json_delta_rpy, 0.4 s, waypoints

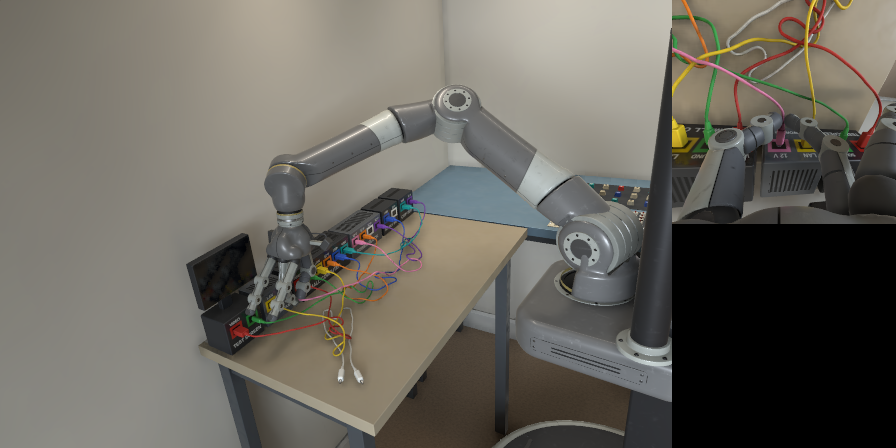R 615 300 62, -2 14 -99, -15 98 14, 2, tips 0 -15 176, 30 125 157, 0 10 178, -30 124 157. Base. Camera -143 940 653, 63 -67 -40, -76 -64 -13

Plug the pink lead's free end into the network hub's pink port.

{"arm": {"position": {"x": -0.1, "y": 0.3, "z": 0.0}, "grip": 0.00, "thumb": {"thumb_x": 0.0, "thumb_y": 7.3, "thumb_z": -2.0}, "index": {"index_x": 0.0, "index_y": -1.0, "index_z": 1.1}, "middle": {"middle_x": 0.0, "middle_y": -10.9, "middle_z": -3.0}, "ring": {"ring_x": 0.0, "ring_y": -1.0, "ring_z": 1.1}}}
